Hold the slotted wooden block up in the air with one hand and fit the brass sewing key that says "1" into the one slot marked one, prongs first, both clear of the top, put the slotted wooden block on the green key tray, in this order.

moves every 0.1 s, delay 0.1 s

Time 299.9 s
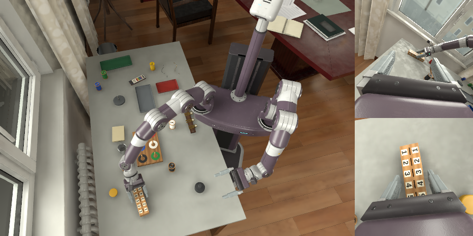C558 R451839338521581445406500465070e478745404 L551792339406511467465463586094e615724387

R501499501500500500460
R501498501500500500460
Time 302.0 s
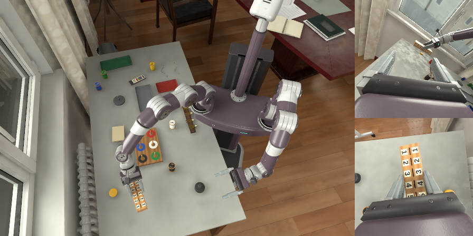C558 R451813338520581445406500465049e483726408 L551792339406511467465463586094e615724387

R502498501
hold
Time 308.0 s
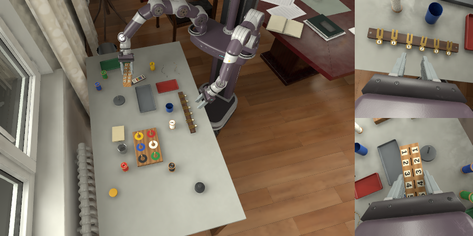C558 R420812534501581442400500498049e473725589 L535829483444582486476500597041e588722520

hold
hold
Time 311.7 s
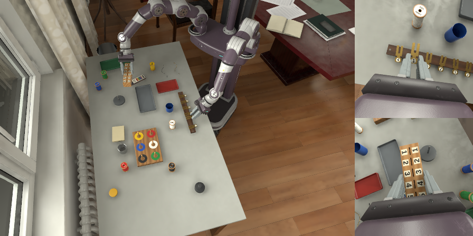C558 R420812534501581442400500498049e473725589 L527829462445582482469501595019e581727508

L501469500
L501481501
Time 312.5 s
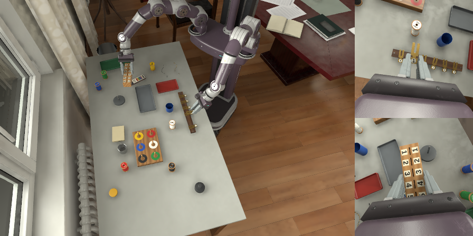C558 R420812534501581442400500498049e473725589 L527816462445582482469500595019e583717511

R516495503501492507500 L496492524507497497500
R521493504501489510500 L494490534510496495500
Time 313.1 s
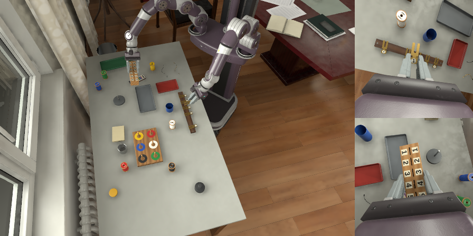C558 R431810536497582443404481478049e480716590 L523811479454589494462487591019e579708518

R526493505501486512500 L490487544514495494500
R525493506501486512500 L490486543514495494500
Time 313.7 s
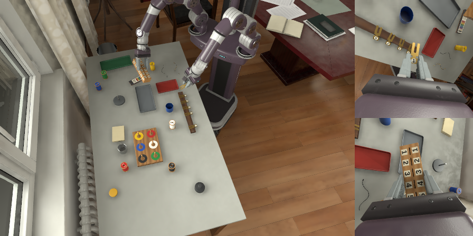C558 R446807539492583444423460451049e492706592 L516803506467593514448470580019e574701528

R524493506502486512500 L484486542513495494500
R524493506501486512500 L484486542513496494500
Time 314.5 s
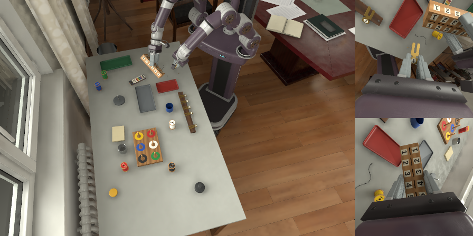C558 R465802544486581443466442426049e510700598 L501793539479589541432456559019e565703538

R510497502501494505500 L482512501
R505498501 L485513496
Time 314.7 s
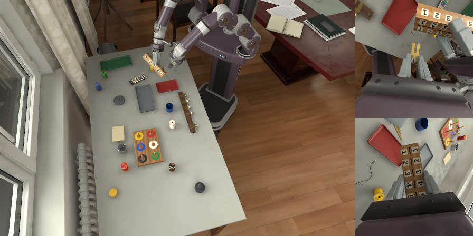C558 R468801545485581443475441423049e513699600 L496794542481587545430455556019e561706538

L490509496
hold
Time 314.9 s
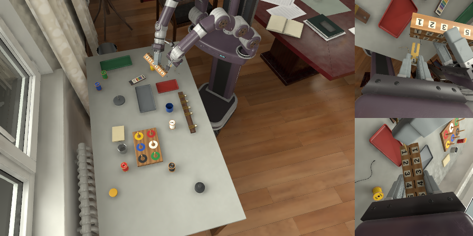C558 R469801545485581443478441422049e514699600 L493797542480587546430455556019e558710537

hold
hold
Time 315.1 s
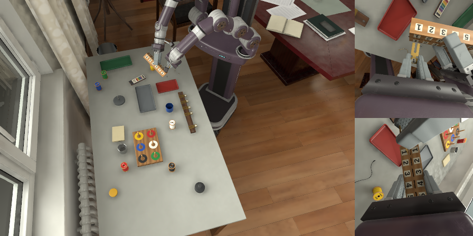C558 R469801545485581443477441422049e514699601 L491798541480587546430455556019e557711537

hold
L501500498500499501500
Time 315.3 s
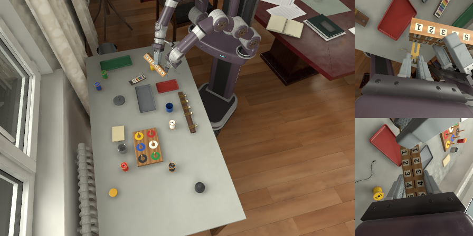C558 R469801545485581443477441422049e514699601 L492798541480587546430455556019e557711537

L500500496500498502500
L500501497
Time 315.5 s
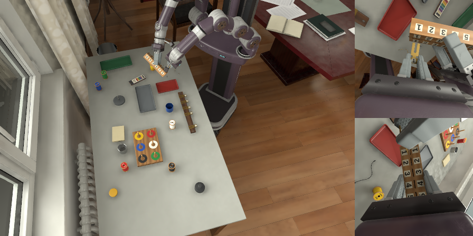C558 R469801545485581443477441422049e514699601 L492798541479587545430454555019e557711537

L499501499
L499501499499500500500
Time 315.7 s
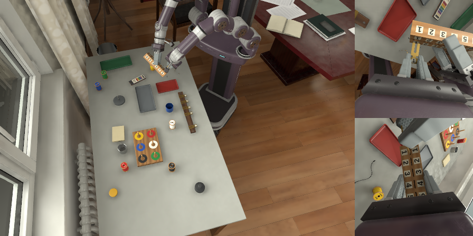C558 R469801545485581443477441422049e514699601 L491798540478586545430453554019e558711536

L499501499
hold
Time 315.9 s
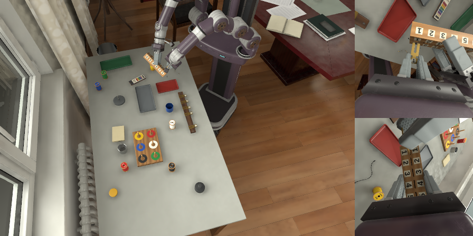C558 R469801545485581443477441422049e514699601 L491799540478587545430454555019e557712536

L500500500
L500500500
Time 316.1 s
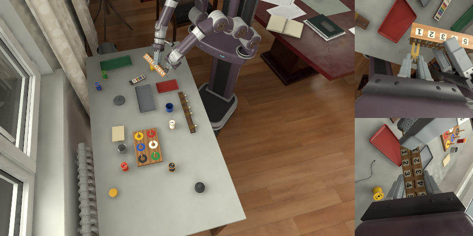C558 R469801545485581443477441422049e514699601 L490799540478587545430454555019e557712536

L500501500
L500501499
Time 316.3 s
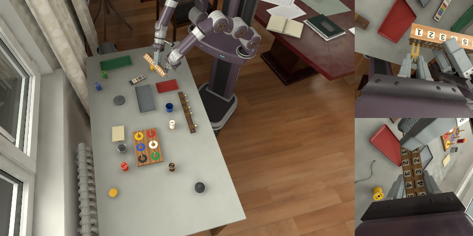C558 R469801545485581443477441422049e514699601 L490800539478587545430454555019e557712536

L500501499
hold
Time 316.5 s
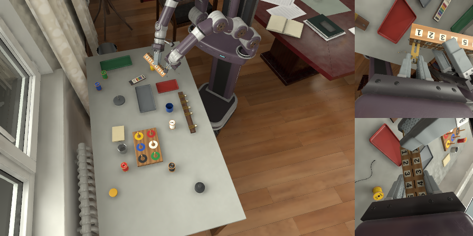C558 R469801545485581443477441422049e514699600 L490800539478587545430454555019e556713536

hold
hold
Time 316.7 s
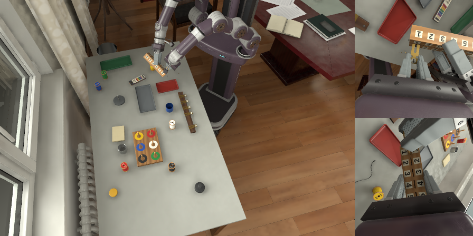C558 R469801545485581443477441422049e514699600 L489800539478587545430454555019e556713536

L500500500
L498502499
L496504498
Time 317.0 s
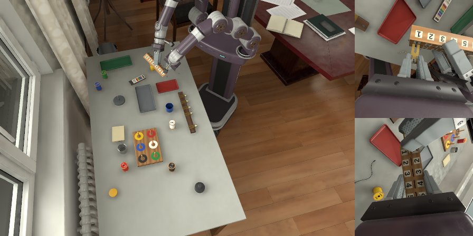C558 R469801545485581443477441422049e514699601 L489800539478587544430454555019e556713536

L496505498
L496504498
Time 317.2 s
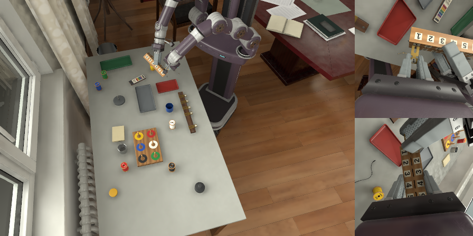C558 R469801545485581443477441422049e514699601 L488801539478587545430454555019e555715535

L497504498
L497503498
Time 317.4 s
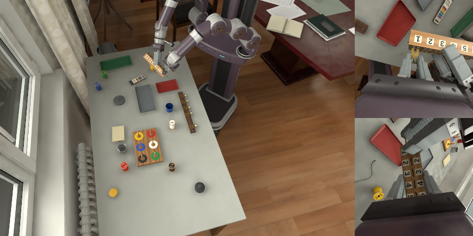C558 R469801545485581443477441422049e514699600 L487802538478587545430454555019e554716535

L498502499
L499501499
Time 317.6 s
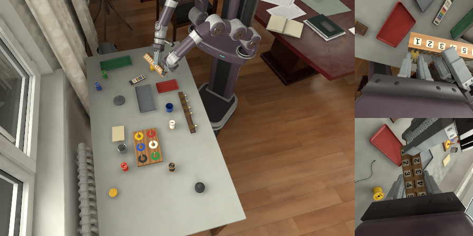C558 R469801545485581443477441422049e514699600 L486803538478587545430454555019e553717534

L500501500
hold
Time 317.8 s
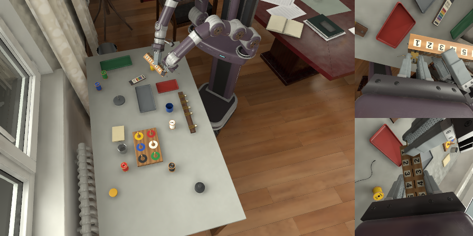C558 R469801545485581443477441422049e514699600 L486804537478587545430454555019e553718534

L501500500
hold
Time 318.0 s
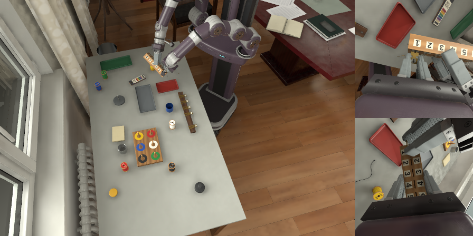C558 R469801545484581443477441422049e514699600 L486804537478587545430454555019e553718534

hold
L501500500500500500515
hold
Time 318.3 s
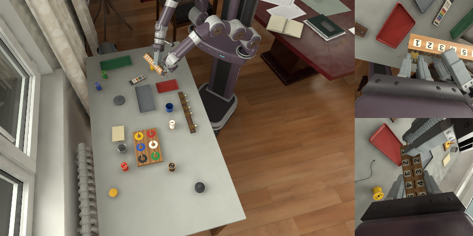C558 R469801545484581443477441422049e514699600 L485804537478587545430454555019e553718534

hold
hold
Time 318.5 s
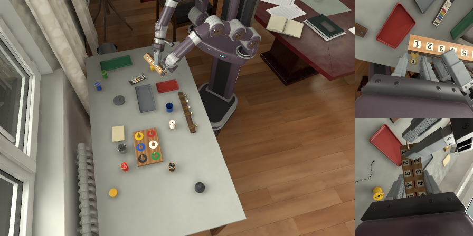C558 R469801545485581443477441422049e514699601 L485804537478587545430454555034e553718534

L504493499
L509483495
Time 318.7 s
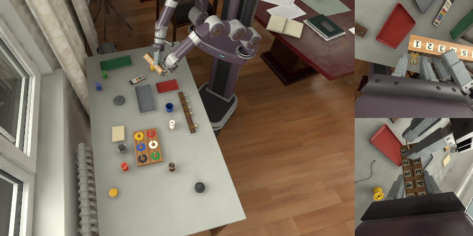C558 R469801545485581443477441422049e514699601 L485804537478587545430454555034e553718534

L516477488499500501526
L523478478497500501500
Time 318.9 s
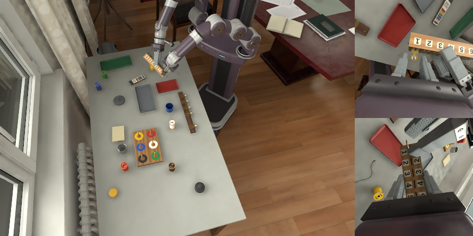C558 R469801545485581443477441422049e514699601 L487800536478587545430454555034e554716534

R497498499499502500500 L529485469495500502500
R488499498498506498500 L534494462492501502500
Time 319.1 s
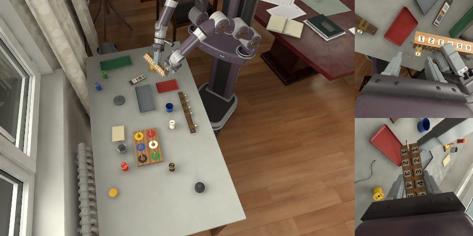C558 R469801545485581443477441422049e514699601 L492796531476588542431454556060e558712533

R477501496496510496500 L537501458491501502500
R467502495495514495500 L537503457491501502500
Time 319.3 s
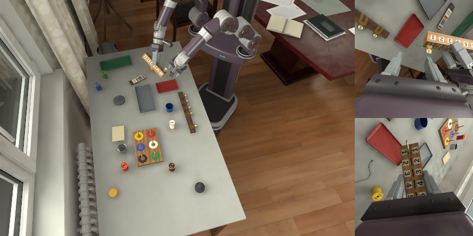C558 R465801545484580442472440425049e513700600 L499795522475589537432456559060e563708531

R461502495495517495500 L538504457490502502500
R459501494494518495500 L540503459490502503500
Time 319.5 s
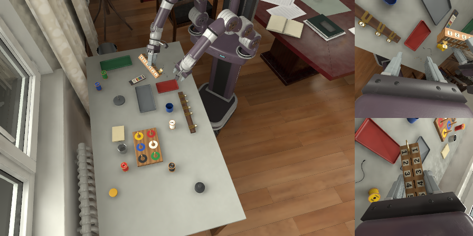C558 R458802543481579441461439431049e508702599 L507796513473591532433459562060e568705528

R459501495494518495500 L542503461489501503500
R460501497494518495500 L543503462489501503500
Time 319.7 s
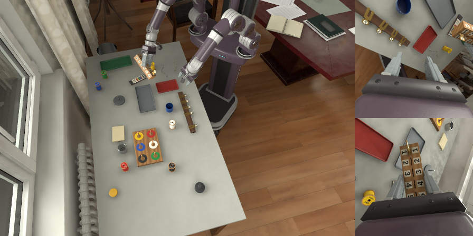C558 R449803542477577441450438439049e503704597 L515797505471592526435461565060e573703526

R461501499494519494500 L544504463489501502500
R461501500494519494500 L546504465489501503500
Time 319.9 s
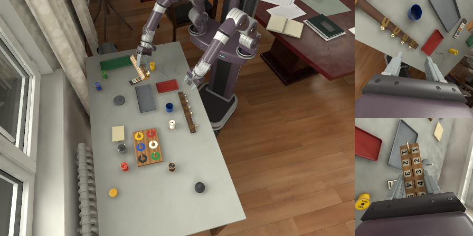C558 R440804542473576441440438448049e499706596 L523798497469593519436465569060e578701525

R462502501494518495500 L547504467488501503500
R463502503494518495500 L549503469487501503500
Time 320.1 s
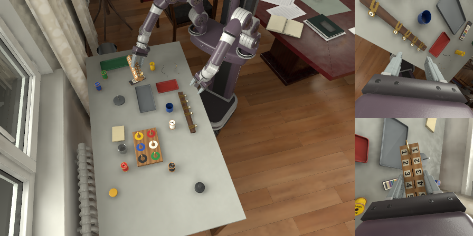C558 R432805541469575442431440459049e494709595 L533799490467594512437469572060e583699523

R464501506494518495500 L550503472487501503500
R466501508494518494500 L551503475486501503500
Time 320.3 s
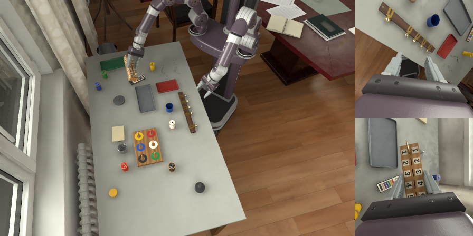C558 R424806542464574443424441471049e490711594 L542799483464593503439474575060e589697523

R467502509494518494500 L552504477485502504500
R468502511494518495500 L553504481485502504500
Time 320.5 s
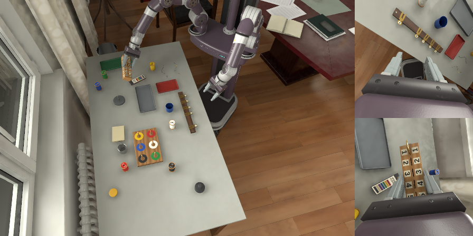C558 R417807544461573445419444484049e487714594 L553800478461592495440480577060e595696523

R470501512494518495500 L554504485484501504500
R472501514494519494500 L554504490483501504500
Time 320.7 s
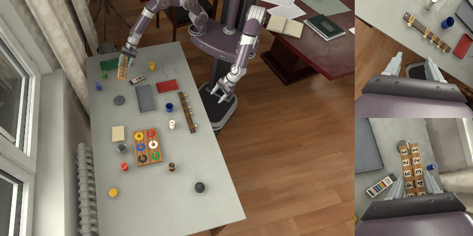C558 R411808546457573447415447496049e483716594 L563801474458590486442486580060e601695523

R474502515494518494500 L548504494484501504500e525505511
R476502517494518494500 L537503497488501503500e519506508
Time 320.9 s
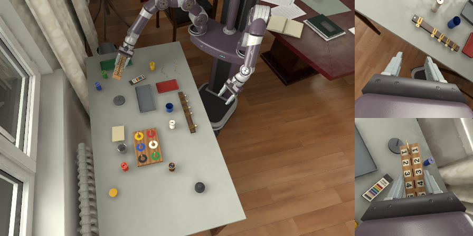C558 R405808549453573450413451510049e480718595 L574802473455586475443494582060e607696526

R477502518494518495500 L523502498492500501500
R479502519494518495500 L510501499
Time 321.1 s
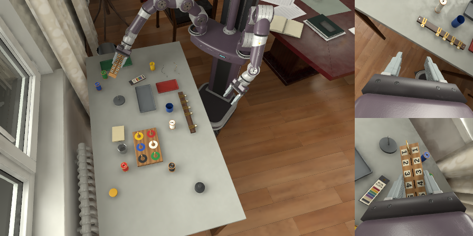C558 R400809552450573453413456523049e478719595 L580802472453582469444499583060e611697528

R481502520494518494500 L503500500499500500500
R484503522495518494500
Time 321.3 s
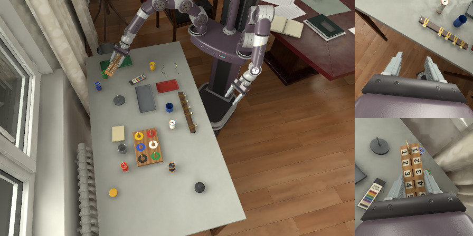C558 R395810556448573456415461536049e476721596 L582802472453582467443500582060e613698529

R487502522495518494500
R489502523494518494500
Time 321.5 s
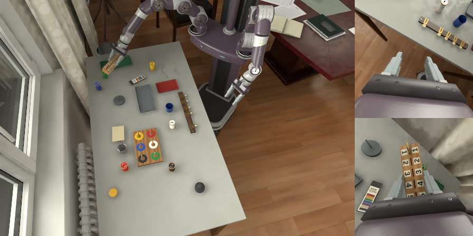C558 R392811561446574460419466548049e474722597 L581802472452582467444500583060e613698529

R490502523494518494500
R492503524494518494500
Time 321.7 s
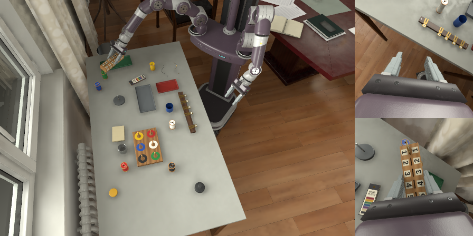C558 R390812565444575464425473560049e473722598 L582802472453582467444500583060e613698529

R495503524494517494500
R497503525494517494500
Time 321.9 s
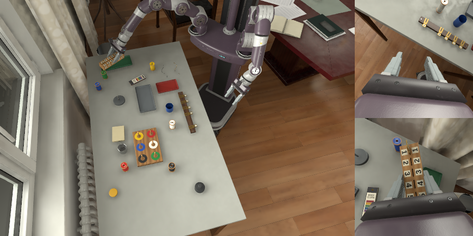C558 R388813570443576468432479570049e472722600 L582802472453582467444500583060e613698529

R499503525495518494500
R500503525495518494500
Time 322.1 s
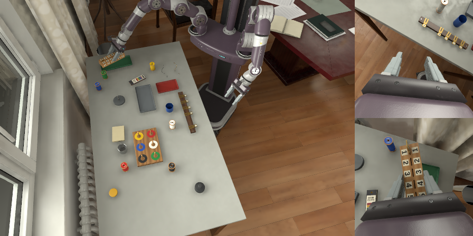C558 R387814576443577472441485579049e471722601 L582802472453582467444500583060e613698529

R500503525495517494500
R501504525494517494500
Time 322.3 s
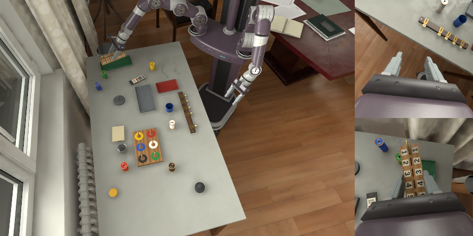C558 R387815581443579476451491587049e470722603 L582802472453582467444500583060e613698529

R502512522495515495500
R502525515497511496500
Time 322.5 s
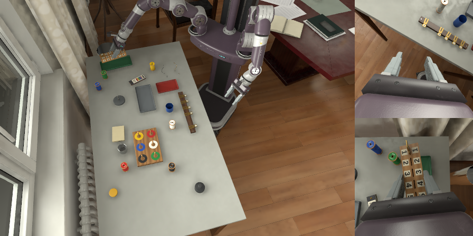C558 R387817586444580480462496592049e470722604 L582802472453582467444500583060e613698529

R501531508498507498500
R501528503
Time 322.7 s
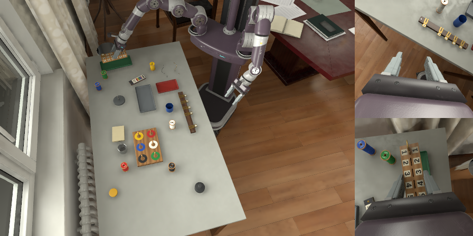C558 R387823588445581482468499595049e468725605 L582802472453582467444500583060e613698529

R501517501
R502506501
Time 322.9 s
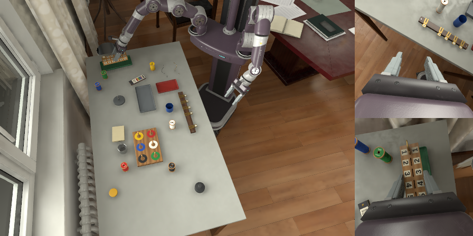C558 R387829589445582482470500595049e466730605 L581803472453582467444500583060e613698529

hold
hold
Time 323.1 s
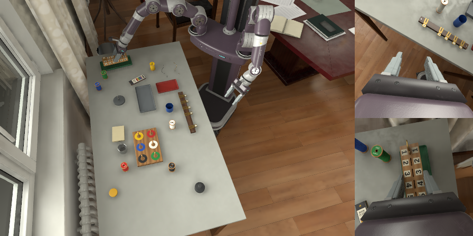C558 R387830589445581482469500595049e466732605 L582802472453582467444500583060e613698529

hold
R499506502
R497513504500500501500
